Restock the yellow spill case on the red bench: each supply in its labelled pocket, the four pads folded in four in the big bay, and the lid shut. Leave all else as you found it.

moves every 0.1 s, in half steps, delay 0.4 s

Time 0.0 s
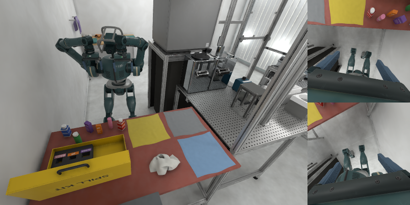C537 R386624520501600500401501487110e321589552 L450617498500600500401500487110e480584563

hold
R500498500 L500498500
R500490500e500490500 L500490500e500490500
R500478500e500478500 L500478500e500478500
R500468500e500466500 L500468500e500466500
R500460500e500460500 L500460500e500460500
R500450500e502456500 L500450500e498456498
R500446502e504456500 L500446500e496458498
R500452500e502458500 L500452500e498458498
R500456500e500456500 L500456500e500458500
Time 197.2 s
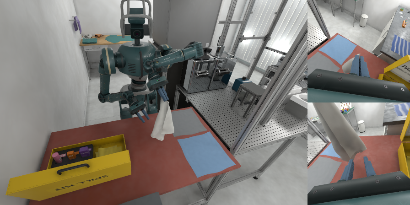C537 R495667421559549436424505435030e406672494 L523617409548564441423500437003e565564466

Re460480429
R504500502502506500500e488488453 L502498498
R512496501502516500500e531506491 L501498492
R522494504502524498500e562518521 L503500490
R524494504502528498500 L503502492
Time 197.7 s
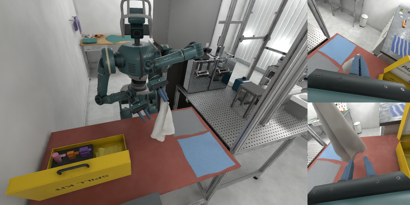C537 R496667421555549432421505439030e403671484 L523617409548564441423500437003e565564466

R522498502502524498500 L501500492
R522502496502516500500e546506502 L501500492
R522506494500508500500e529500488 L502500494
R521506492e521500488 L502500494
R519508492e517500493
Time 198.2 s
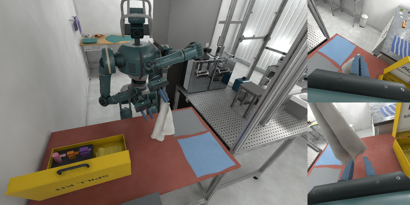C537 R501666422543549424411507454030e411672482 L524617407548564441423500437003e565564466

R515506493500500500500e514498495 L500500498
R512504495e510498497
Re504500498 L500500498
hold
hold
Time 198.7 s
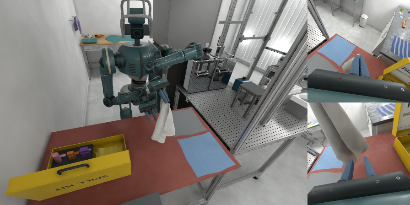C537 R506667420539549422409507459030e419673482 L524617405548564441423500437003e565565466

hold
hold
hold
hold
hold
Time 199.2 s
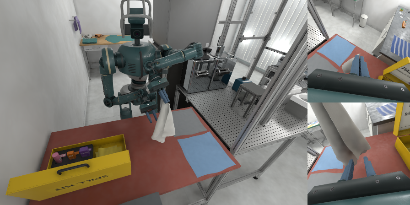C537 R507668419539549422409507459030e420673481 L524617405548564441423500437003e565565466

hold
hold
hold
hold
hold
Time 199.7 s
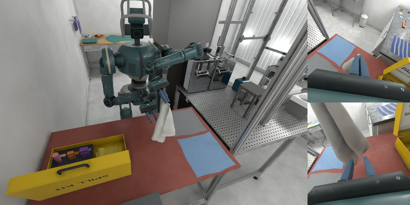C537 R507668419539549422409507459030e420673481 L524617405548564441423500437003e565565466

hold
R504502496500500500503
R507506489500500500505
R511512483
R514516479
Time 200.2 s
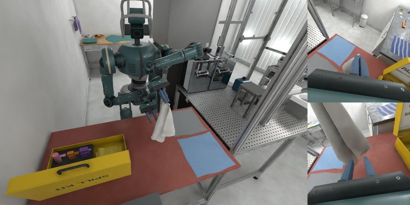C537 R507668419539549422409507459030e420673481 L524617405548564441423500437003e565565466

R514516477
R514514477
R512516477
R512516477
R511512481
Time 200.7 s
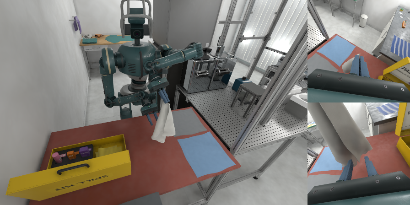C537 R510670416539549422409507459035e422672480 L524617405548564441423500437003e565565466

R507508487
R504504494
hold
hold
hold
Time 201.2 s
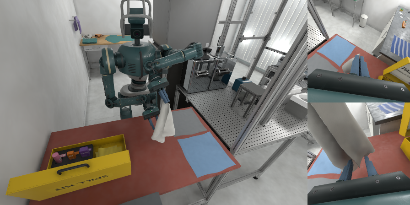C537 R513674410539549422409507459035e424672477 L524617405548564441423500437003e565565466

R500502500500500500465
hold
hold
hold
hold
hold
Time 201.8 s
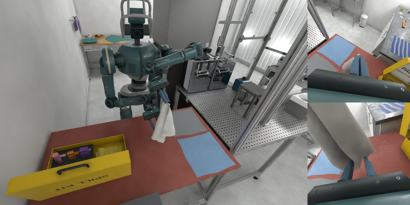C537 R513674409539549422409507459027e425672476 L524617405548564441423500437003e565565466

hold
hold
hold
hold
hold
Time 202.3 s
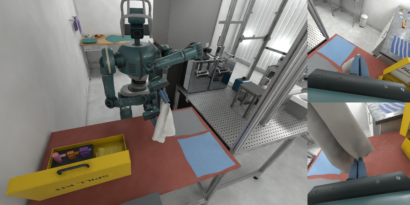C537 R513674409539549422409507459002e425672476 L524617405548564441423500437003e565565466

hold
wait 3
R498498498500498502500 L500500500500502500500
R494496498500496504500 L502500502
R492496497498496506500 L504500502500504502500
R492496497499494508500 L504500502500504502500
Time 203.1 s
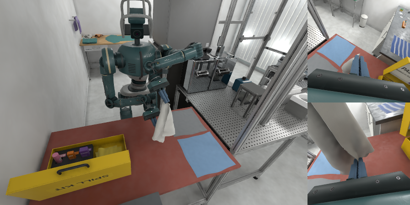C537 R513674409539549422409507459002e425672476 L524617405548564441423500437003e565565466

R492494497499492510500 L506500502498506502500
R488490495499490512500 L506500502498506504500
R483490493499488516500 L508500503500508504500
R479488494499486518500 L508500503500508504500
R477486492498484520500 L510502505500510504500
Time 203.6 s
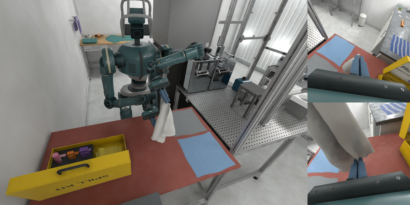C537 R511674409540551424411502455002e423671475 L525617405546565439421499439003e567565467

R477484492498484520500 L510502505500510504500
R477484490500484520500e477482460 L512502505500512504500
R477482490500484520500 L512504505500512506500
R475482490498484520500 L514506505500510506500
R475480490498482522500 L514508505500510506500e528504524
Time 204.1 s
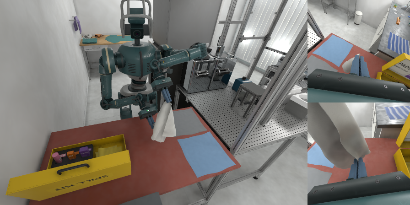C537 R506670407540556428418488445002e418669468 L527617406539566436416496445003e573566470

R475480490498482522500 L514508505500512504500
R475478490498484520500 L513508507498512504500
R475478490500484520500 L513510507498510506500
R475474488500484522500 L513512507500510506500
R477474488498484522500 L512512505500512504500
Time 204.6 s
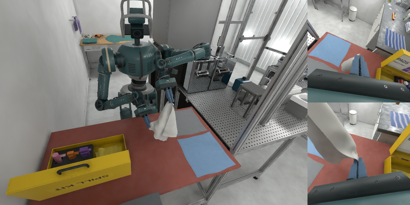C537 R500665405540563433431473433002e413664458 L531618408529568433411492454003e581568476

R477474490498482520500 L512514505500512504500
R477474492498482520500 L511514507500510506500
R477474490500484522500 L509514507500510506500
R479472490500484520500 L508514505498512504500
R481472489498484520500 L508516505498512504500
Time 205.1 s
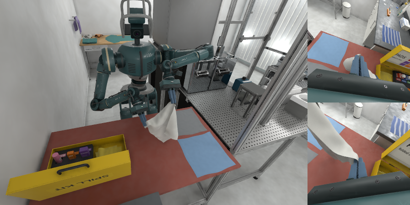C537 R494659402537569438448460424002e409658449 L534621409518569430408488464003e588571482

R481472489498484522500 L508516505500510506500
R483472489498484522500 L506514504500510506500
R485472491498484520500 L504516504500512504500
R485472491498482520500 L502516504500512504500
R485472491500482520500 L502514504500510506500
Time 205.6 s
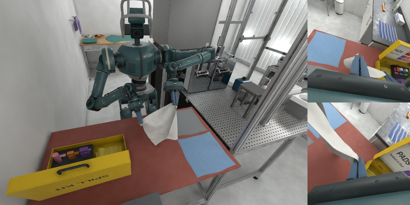C537 R488651399533575443469451418002e407650441 L536625411508569428405483473003e595576488

R487472491500484522500 L502514504500510506500
R487472493498484522500 L500516504500512506500
R490472495498484520500 L498514502498512504500
R490476495497484518500e498458476 L498512502498510504500
R492478495499484518500e490450473 L498510502500510504500
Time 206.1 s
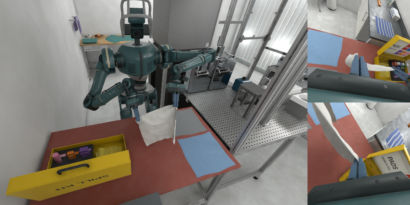C537 R484644397527580447492447416002e407642434 L537629412498570428404479482003e599580494

R492480495499486516500e490452477 L500510502500508504500
R494484495499490514500e495462482 L500508500500506504500
R496488496499492512500e495470486 L500506500500506504500
R496490496499494510500e495472488 L500504500500506502500
R496492498500494506500e493476493 L498504502
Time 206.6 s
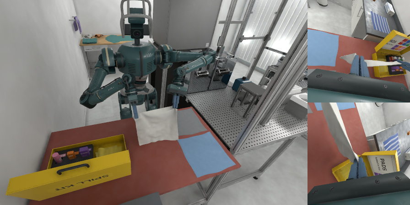C537 R481637395520584449514446417002e407632427 L537632413488569429404475492003e601583498

R498494498500496504500e494480495 L498504502500502500500
L500502500
hold
R498500500
hold
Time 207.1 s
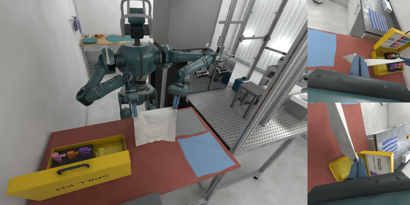C537 R480634395516585450524447418002e405623424 L536634413483569429404472496003e602584500

hold
R500500500
hold
hold
hold
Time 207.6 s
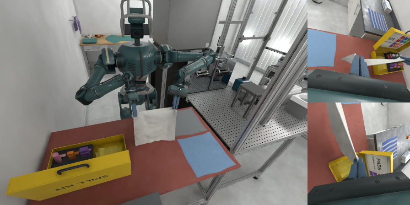C537 R480634395516585450524447419002e405622423 L536634413483569430404472496003e602584500

hold
hold
hold
R502500494 L502500494
R503502488e496488496 L503502488
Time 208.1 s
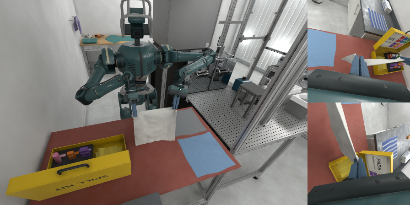C537 R480634395516585450524447419002e405622423 L537634413483569430404472496003e602584500

R505502482e494480495 L505502484
R506502479e496480494 L509502481
R508502473 L510502475
R509504467 L512504469
R513504459 L511504461e490494481
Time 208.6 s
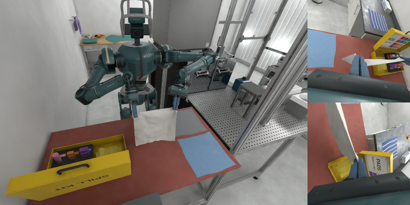C537 R481635393516585450524447419002e405621423 L537634411483569430404472496003e602584499

R512506455 L514506455e488496477
R514506451 L516506449e486496473
R516510449 L516512451
R511524463 L513522463
R505538484 L507536481
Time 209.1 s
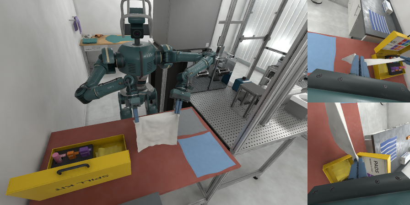C537 R483635384516585450524447418002e406618422 L539635403483569430404472496003e600584495

R498548506 L500546504502500500500
R494550523500498502500 L496548520
R489548535502498502500 L491548535506500502500
R485546543 L487546541508498501500
R484546545504500500500 L488546545510498499500e502512504
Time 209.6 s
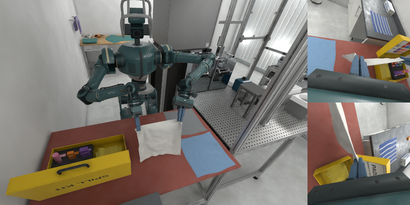C537 R486642376515585450524447419002e409619421 L542642394483569430404472496003e597586489

R486542545504500502500 L488544545510498499500e502510504
R486542545 L488544545510498499500e502514504
R486542545502500502500 L488544545510498501500e502518504
R484544545504500502500 L488544545510498501500e504522506
R486544545 L486544545508498501500e504516506
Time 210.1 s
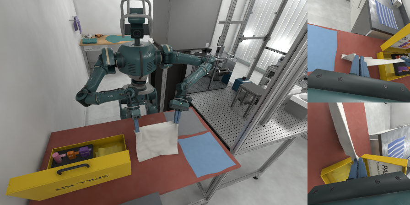C537 R483654386515586451525449418002e403626425 L539654404483573434404472494003e599591491

R486546545504500502500 L486544545508500499500e502518506
R485542543 L488542545510500499500e502522506
R486542545504500500500 L488544545510498499500e500522502
R486544545504500500500 L488544545510498499500e498518498
R484544545504500502500 L486546547512498499500
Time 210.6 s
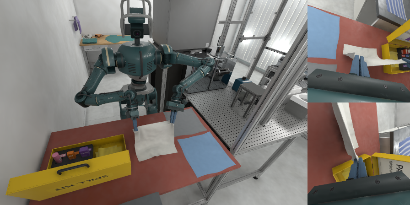C537 R479666398514587453526451417002e398632430 L536665416484578440405472490003e600596492

R485542543504500502500 L488544545512498499500
R486544545504500502500 L488546545512498499500
R486544545506500502500 L488544545512498499500
R483544543e486522527 L486546545514498501500
R483544543504500502500 L486546545514500499500
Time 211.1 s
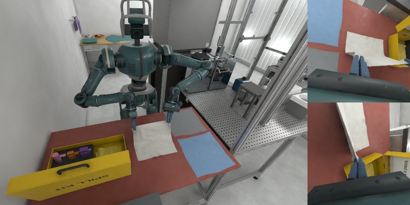C537 R475677410514589456526454415002e394638435 L532677428485584448405474486003e600601492

R486544545504500502500 L488546545512498499500
R486544545506500502500 L488544545512498499500
R485544543506500502500 L488544545512498499500e493518493
R485542543504500502500 L488544545512500499500
R485540541504500502500 L487540541512498499500
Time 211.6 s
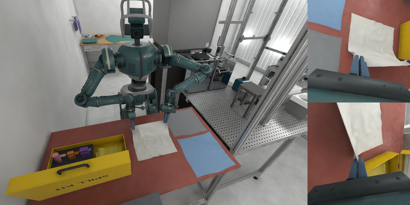C537 R472689422513591459526458413002e390643441 L528689440486589457405476481003e598608492

R487536537504500502500 L489536537510498499500
R488532531 L491532533510498499500
R492528525 L494528527510500497500
R494522521 L496522520508500497500
R493518517 L495518516508500497500
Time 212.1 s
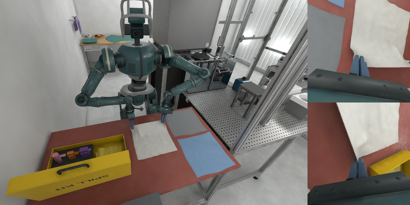C537 R468700433511592463527461412002e387647447 L525700451487593466405479477003e596614490

R495512512 L495514514508498497500
R495512510 L497512512
R498508506502500500500 L500508506502500500500
hold
hold
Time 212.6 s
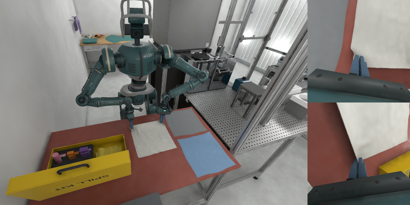C537 R466706439511593464527462412002e385650451 L523706457489596474405482475003e594619489

hold
R498498500500500500524 L500500500500500500531
hold
R500500500
hold
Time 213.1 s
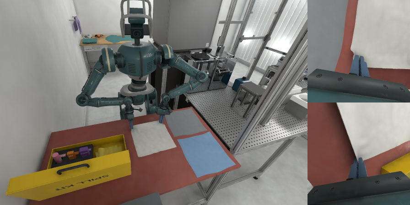C537 R466708440511593464527463411002e385650452 L523707458489596475405483475003e594620489

hold
hold
hold
hold
R500496502 L500492502
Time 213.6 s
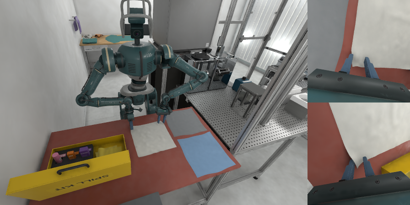C537 R466707440511593464527463411026e385650452 L523707458489596475405483474034e594620489

R498494502 L502484506
R498492504 L507478507
R498490504 L507474507e508476501
R498486506 L506470505502502498500e508476499
R497484508 L506470504502506498500e508476501
R497482508 L508478495502516496500
R498480506 L509486485504524494503
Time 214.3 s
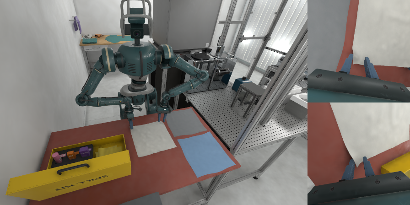C537 R466706441511593464527463411026e385650452 L524704459489596475405483474034e595618490

R500480502502500502500 L508492479504528494500
R502482498504500502504 L508494477504530494504
R505486490506500502500 L508494477503532492500
R507490485508500503507 L508494477503532492500
R507492481510500503500 L508496475503530492500
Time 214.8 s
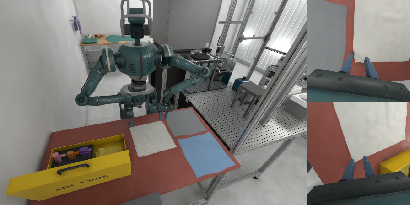C537 R465701442511593465527463411026e384649452 L526698458489597478402486487037e596611489

R508492479510500503503 L508496475503530492500e486468473
R508492475510500503500 L508496477503530492500e486470475
R508492475510500503503 L508494477504532494504e491486487
R508492475510500503500 L510496477505532494500
R510492475510500503503 L510494475505530492505
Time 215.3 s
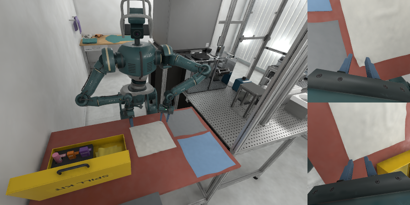C537 R466698439509595471528470409036e386648449 L528697452490598484401493515039e594605484

R510494475510500503500 L508494475503530492500
R510496475510500503500 L508496477504530494500
R508496475508500503500 L508498479504532494500e491500491
R508498475508500503500 L507502481502532494500e496512496
R508500475508500503500 L505504484502530496500
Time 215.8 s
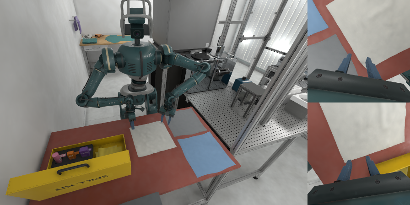C537 R469696433506598481528480406042e390646444 L530695446493599490409498542044e591600479

R510502473508500501503 L505506484502530496500
R510502473506500502500 L505504482502532496500
R508506473506500502500 L505504482502532496500
R508506473506500502500 L505504484504530498500
R508506473506500502500 L505506484504530496500
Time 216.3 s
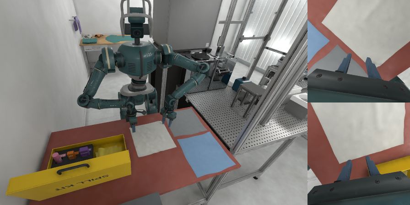C537 R471696426503599489529488405042e394644441 L532696441496600494424500565044e589600476

R508504475506500502500 L505506484502530496500
R508504475504500502500 L505506484502530496500
R506504477504500502500 L505504486502528498500
R505506482504500502500 L503504488502522498500
R505504484504500502500 L501504490502518498500
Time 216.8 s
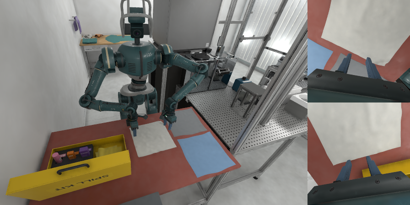C537 R473697419502600495529495404045e398644438 L533697436498600498446501584044e585599473

R505502488 L501502492500514498500
R503502490502500502500 L502500494500512498500
R502502494 L502500496500508500500
L502502496500504500500
R500500498
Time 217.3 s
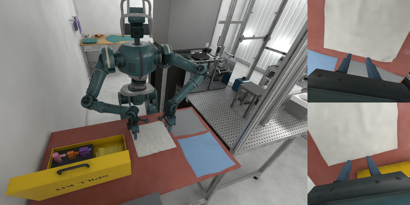C537 R475698414500600499529499404045e402643436 L534698433500600500466500594044e583600471

L500500500
hold
hold
hold
R500508500500498500500 L500506500
R502514498500498500497 L500514500500498500497
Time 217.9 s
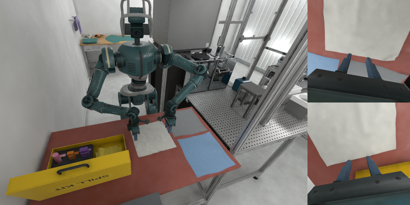C537 R475698413500600500529500404045e404643436 L534698432500600500471500596044e582600470

R502522498500498500500 L498522502e491508493
R502524498500498500496 L498526502500498500500
R502526496500496500500 L498526502500496500500
R504526494 L500526502
R504524496500498500500 L500524502500498500500
R502518498500498500500 L500518502500498500500
